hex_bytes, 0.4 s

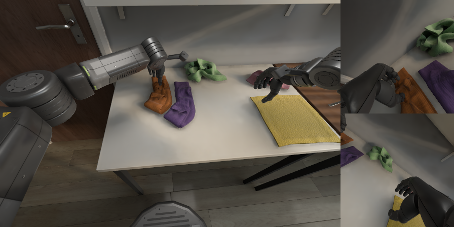R 346 354 378, 0 100 8, -2 -8 100, 52, tips 15 13 124, 21 80 125, 4 80 125, -13 81 122, -28 83 109. L -43 414 528, 0 100 5, 8 5 -100, 36, tips 15 -21 125, 21 -72 125, 4 -72 125, -13 -73 121, -28 -75 109. Base. Head -5 42. Camera 466, 1 79 61, 100 -1 0

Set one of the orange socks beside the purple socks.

8008008008008008007568008008008008008008008008008008008008008008007FF7E980581380D7D39F9800800800800800800800800800800800800800800800800800800800800
